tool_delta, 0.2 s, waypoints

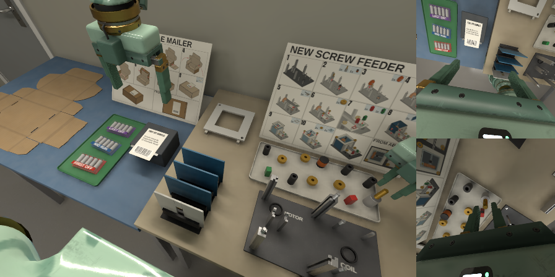R 431 438 218, 0 100 0, 39 0 -92, 26. L -138 249 344, 0 100 0, 92 0 -39, 110. Base. Camera 1383, 0 76 65, 100 0 0

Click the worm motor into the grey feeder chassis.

R500501524500500500500 L500500500
